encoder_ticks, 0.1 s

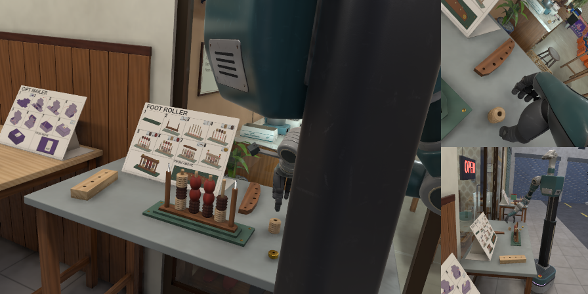R joints -16 35 -19 121 -8 -74 65, 378 -237 103, 1 0 -100, 87 -50 1, 62, tips 14 8 125, 21 86 125, 4 85 125, -13 85 122, -28 88 109. Torso joints 884. Base. Camera -362 272 504, 88 -38 -28, -36 -93 9
1865,2443,1835,3423,1956,1203,2792,62,14,8,125,21,86,125,4,85,125,-13,85,122,-28,88,109,884,0,0,2048

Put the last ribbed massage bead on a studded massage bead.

1864,2432,1813,3362,1926,1257,2818,63,15,8,125,21,86,125,4,85,125,-13,86,122,-28,87,109,885,0,0,2048
